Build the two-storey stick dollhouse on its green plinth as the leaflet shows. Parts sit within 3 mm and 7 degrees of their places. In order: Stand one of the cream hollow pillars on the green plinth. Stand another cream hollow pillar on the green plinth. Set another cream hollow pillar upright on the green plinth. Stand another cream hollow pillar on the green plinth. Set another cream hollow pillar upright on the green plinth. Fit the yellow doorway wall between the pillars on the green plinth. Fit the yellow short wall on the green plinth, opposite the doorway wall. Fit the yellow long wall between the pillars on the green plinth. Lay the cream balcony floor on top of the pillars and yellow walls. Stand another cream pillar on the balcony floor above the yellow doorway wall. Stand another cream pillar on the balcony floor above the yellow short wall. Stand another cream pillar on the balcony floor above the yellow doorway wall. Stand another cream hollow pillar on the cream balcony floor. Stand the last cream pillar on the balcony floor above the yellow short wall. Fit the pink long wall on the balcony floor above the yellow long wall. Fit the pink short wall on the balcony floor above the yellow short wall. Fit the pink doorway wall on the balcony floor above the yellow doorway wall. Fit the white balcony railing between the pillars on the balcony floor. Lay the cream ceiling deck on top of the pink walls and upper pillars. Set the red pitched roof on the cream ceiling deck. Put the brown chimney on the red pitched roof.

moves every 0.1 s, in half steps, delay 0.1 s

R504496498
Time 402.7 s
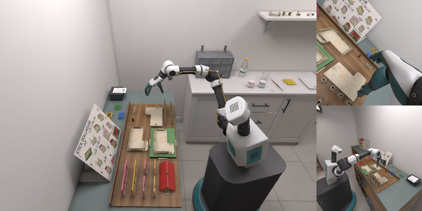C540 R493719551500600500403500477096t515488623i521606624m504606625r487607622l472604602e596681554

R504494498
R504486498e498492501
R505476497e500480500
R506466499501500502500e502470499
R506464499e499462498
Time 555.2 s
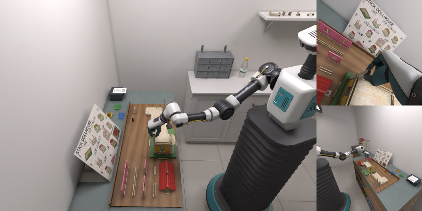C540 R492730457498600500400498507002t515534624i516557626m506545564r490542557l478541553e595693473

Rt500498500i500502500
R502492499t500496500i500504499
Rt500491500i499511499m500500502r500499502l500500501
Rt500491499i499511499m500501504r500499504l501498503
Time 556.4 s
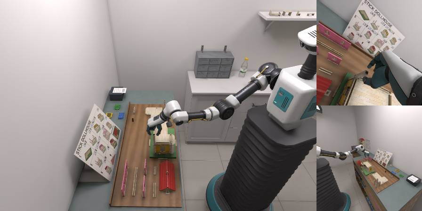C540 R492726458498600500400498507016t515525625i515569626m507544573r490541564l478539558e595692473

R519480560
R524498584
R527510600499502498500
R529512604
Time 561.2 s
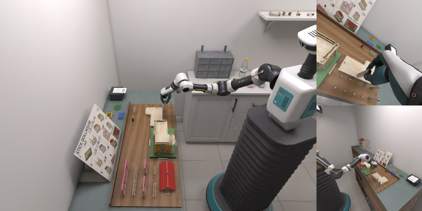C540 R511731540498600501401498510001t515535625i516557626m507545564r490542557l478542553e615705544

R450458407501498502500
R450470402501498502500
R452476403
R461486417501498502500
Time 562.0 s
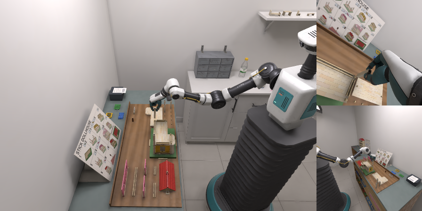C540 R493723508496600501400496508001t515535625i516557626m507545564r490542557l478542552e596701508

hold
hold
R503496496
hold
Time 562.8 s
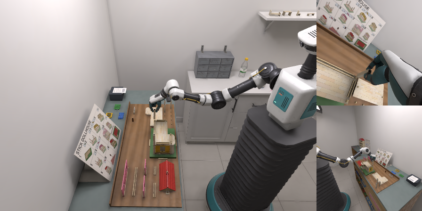C540 R493724508496600501400496507001t515535625i516557626m507545564r490542557l478542552e596701507

R504502498499500498500
R504508498
R504508498
R504508498
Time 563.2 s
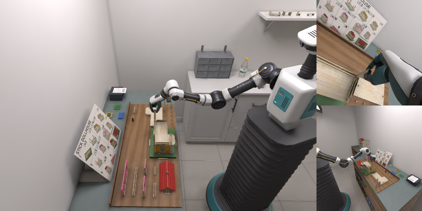C540 R493726508497600500400497507001t515535625i516557626m507545564r490542557l478542552e596701507

R502506499
R502508499
R504508498
R504508498
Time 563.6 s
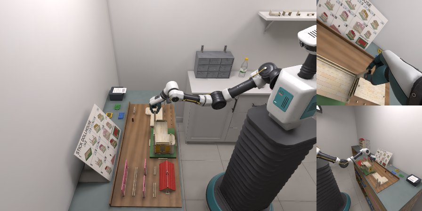C540 R493728508497600500400497507001t515535625i516557626m507545564r490542557l478542552e596702507

R504508498
R504508498
hold
hold
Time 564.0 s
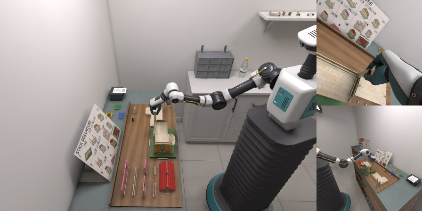C540 R493731508497600500400497507001t515535625i516557626m507545564r490542557l478542552e597703507

hold
R502494499t501506499i501495499
Rt500501500i500499500
R502492499t500498500i500502500
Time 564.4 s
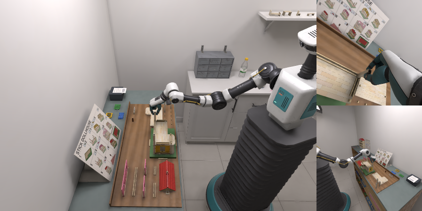C540 R493730508497600500400497507002t515535625i516558626m507545564r490542557l478542552e597703507

Rt500496499i500503499
Rt500493499i499507499m500500502r500499501l500499501
Rt500491500i499510500m500499505r500499502l500498503
Rt500494500i499507500m500500504r500497504l500500503
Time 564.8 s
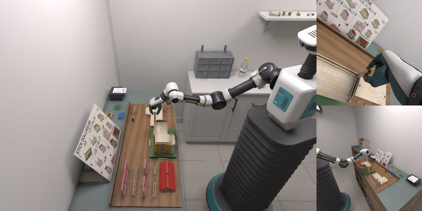C540 R493730508497600500400497507012t514527625i515565625m507545566r490541558l478540554e597703507

Rm499499506r500499506l501499505
R504492498m499499505
R504480498r500501503l501499503
R504466503m500500502r500500502
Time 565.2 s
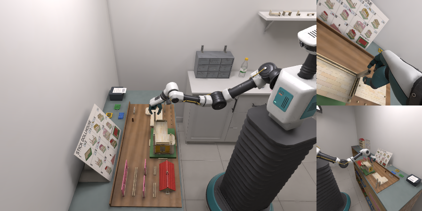C540 R493729508497600500400497507016t514525624i515569625m506543572r490540564l479539558e597703507

R507458519
R510462540t500501500
R515482570m500500501
R521504592501502497500
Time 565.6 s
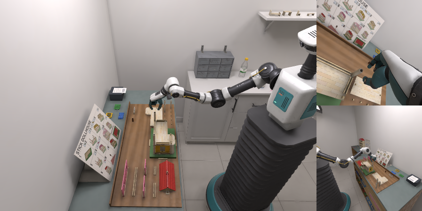C540 R494723514497600500400497507016t515525624i515569625m506543573r490540565l479539559e596701511

R523516602
R524520599
R531530594500498500500
R536540587499498498500
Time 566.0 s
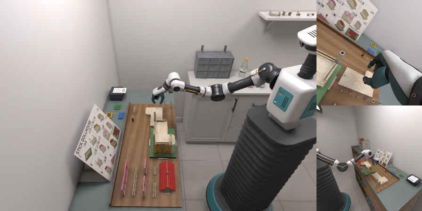C540 R499727535498600501400498508015t515526624i515569625m506543574r490540565l479539559e600701526

R538550581
R538554577
R540556576500502500500
R538552575500504500500
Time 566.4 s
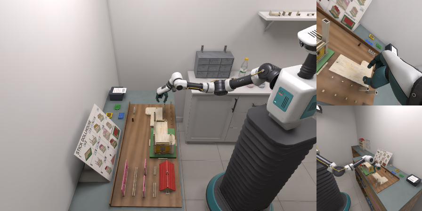C540 R507738552499600500400499507015t515526624i515569625m506543574r490540565l479539559e610701542

R533544566499506498500
R525536553
R515528533
R509520514
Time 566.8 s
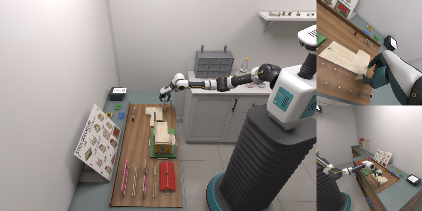C540 R513749566500600500401500510015t515526624i515569625m506543574r490540565l479539559e617700550

R505510502
hold
hold
hold
R503518496502502499500t500505500i500495500
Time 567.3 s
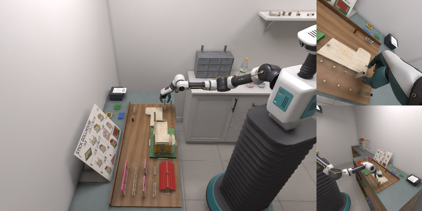C540 R513750566500600500401500510015t515526624i515569625m506543574r490540565l479539559e617700550

R503540496
R503544496t500505500i500495500
R501528497t500504500i500495500
R502512499t500504500i500495500
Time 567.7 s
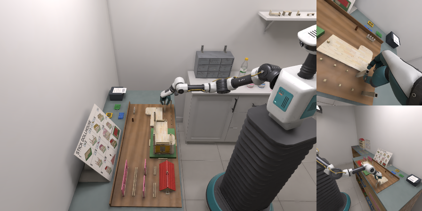C540 R513757566501600500401501511008t515530624i515564625m506543574r490540566l479539559e616703547

Rt500504500i500494500
Rt500505500i501494500
Rt500503500
Rt501504498i501495498m500500499
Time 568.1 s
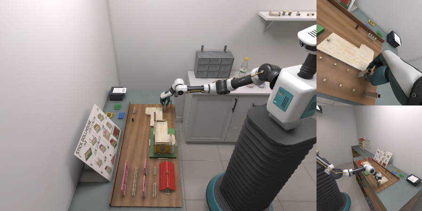C540 R513759566500600501401500511002t515534625i516559626m506543574r490540566l479539559e615703546

Rt501508497i501492497m500500497r500500497l500500497
R503494496i501493497
R503480496t501509498i501492498m500500497r500500497
R503464496500498500500m500500497r500500497l501501498
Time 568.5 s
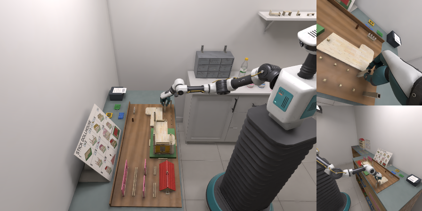C540 R513759566500600501401500511001t515535624i516557625m506543572r491540563l479539557e615703546

R505452482500492500500m500500497l501501498
R507446463501484502500m500500497r500500497l500501498
R508444441501474502500
R508442423500464500500m500500497r499501498l500500498
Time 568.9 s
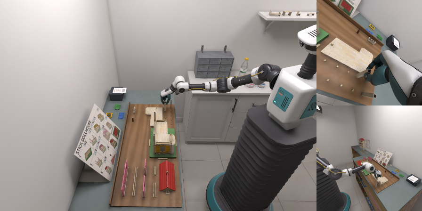C540 R513751562500600501400500505001t515535625i516558626m506544568r491540560l479540555e618702550

R508446414498462501500
R508446413498460501500
R508446414500460500500m500501499r500502499l500501499
R507446415500460500500
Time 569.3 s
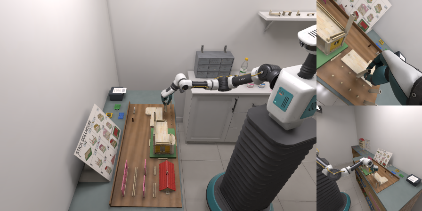C540 R515740546499600501402499479001t515535625i516558626m506544566r490541558l479540553e619701551

R506448413498462501500
R505448412497462499500
R505452412499462498500
R504456410500460500500
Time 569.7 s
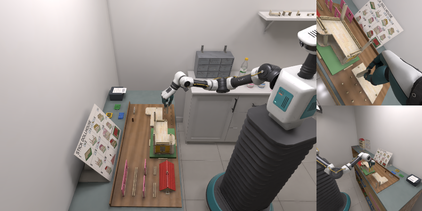C540 R515729526499600500414499449001t515535625i516558626m506545565r490542557l478541552e612701544

R503460408498460501500
R503466408498462501500
R504474405498462501500
R505480403500462500500
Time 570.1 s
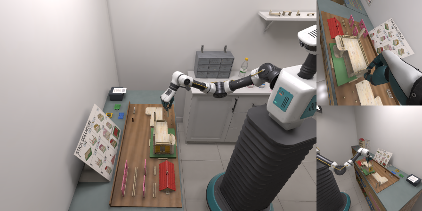C540 R516722509498600499429498429001t515535625i516558626m506545565r490542557l478541552e606703535

R506486400500460500500
R508490399498460501500
R510496398498462501500
R511498397500462500500
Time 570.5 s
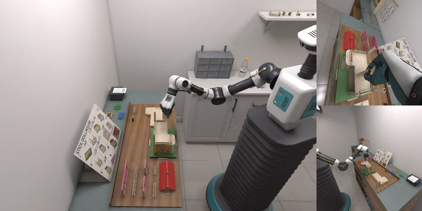C540 R516720489498600498452498412001t515535625i516558626m506545565r490542557l478541552e599703518

R511502397500462500500
R510504398498462501500
R509506412498468501500
R509506430500474500500
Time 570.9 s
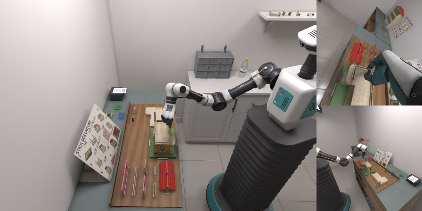C540 R517721467499600497478497403001t515535625i516558626m506545565r490542557l478541552e594700500

R506510457500484500500
R505512478498492501500
R503508492
hold
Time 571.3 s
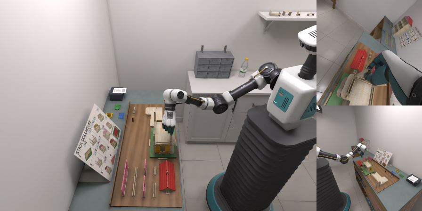C540 R518723457499600497491497400001t515535625i516558626m506545565r490542557l478541552e593697492

R504496498
hold
hold
R506496499
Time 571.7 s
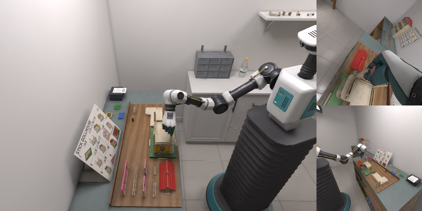C540 R518724457499600496491496400001t515535625i516558626m506545565r490542557l478541552e593698492

R507498501
R507502501
R504506500
R504508500
